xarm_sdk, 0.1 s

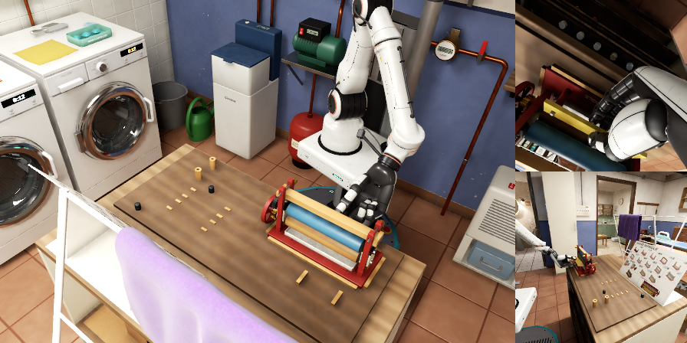R 465 325 86, 100 9 -4, -4 -2 -100, 10, tips 21 51 177, 34 82 179, 9 82 178, -14 61 80, -31 59 72. Base. Camera 1182 786 909, -51 -57 -64, -76 65 2
arm.set_servo_cartesian([464.6, 325.3, 85.5, -92.5, -1.1, -84.8])
arm.set_gripper_position(61)
arm.move_thumb(21.3, 50.7, 176.6)
arm.move_index(33.7, 81.7, 178.6)
arm.move_middle(8.6, 81.8, 177.9)
arm.move_ring(-14.3, 61.0, 79.7)
arm.move_little(-31.0, 59.1, 72.3)
base.move(0.0, 0.0, 0.0)

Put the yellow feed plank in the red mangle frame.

arm.set_servo_cartesian([464.7, 325.3, 85.6, -92.4, -1.1, -84.8])
arm.set_gripper_position(114)
arm.move_thumb(21.4, 46.4, 176.6)
arm.move_index(33.7, 86.7, 178.6)
arm.move_middle(8.6, 85.8, 178.0)
arm.move_ring(-14.3, 57.0, 84.7)
arm.move_little(-31.0, 57.1, 76.3)
